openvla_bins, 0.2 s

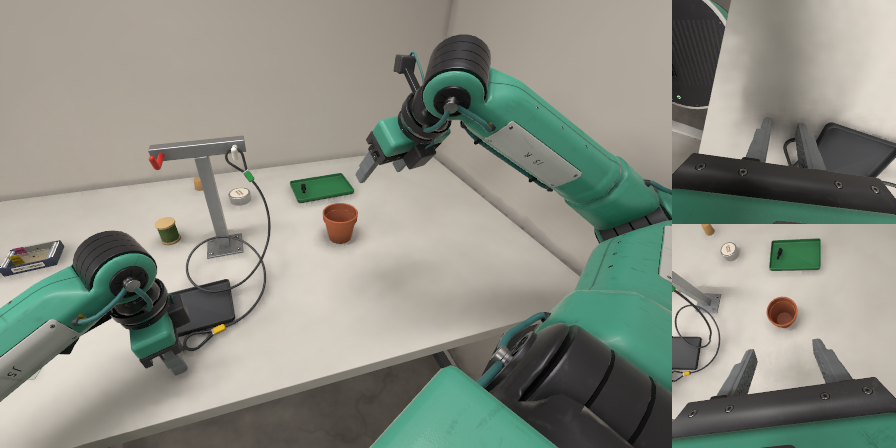R 79 -95 565, -30 36 88, 86 -30 41, 70. L -258 215 525, 5 78 62, -50 -52 69, 30. Base. Head -42 37. Camera 499, 0 -80 -60

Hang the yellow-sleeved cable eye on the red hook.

128 128 128 128 128 128 163 138 126 132 128 128 128 69 128 128 128 128 128
